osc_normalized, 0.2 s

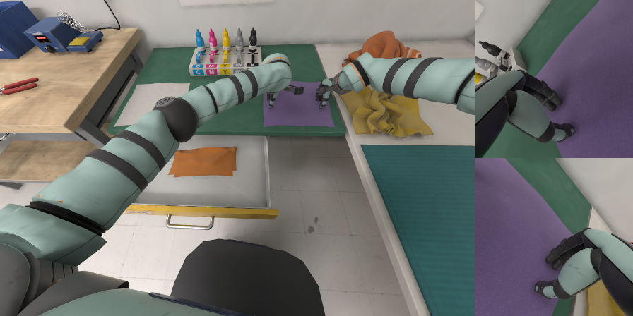R 731 -197 813, 2 1 -100, 99 12 2, 28, tips 12 15 104, 18 55 105, 3 55 105. L 711 -13 813, 2 0 -100, -100 -7 -2, 30, tips 13 -13 104, 18 -55 105, 3 -56 105. Base. Head 10 46. Camera 197 13 1244, 48 12 -87, 17 -98 -4

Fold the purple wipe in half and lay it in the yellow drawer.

[0.000, 0.000, 0.000, 0.000, 0.000, 0.000, 0.76, -0.001, -0.024, 0.001, 0.000, -0.017, 0.000, 0.000, -0.018, 0.000, 0.000, 0.000, 0.000, 0.000, 0.000, 0.000, 0.39, 0.000, 0.000, 0.000, 0.000, 0.017, 0.000, 0.000, 0.020, 0.000, 0.000, 0.000, 0.000, 0.000, 0.000]
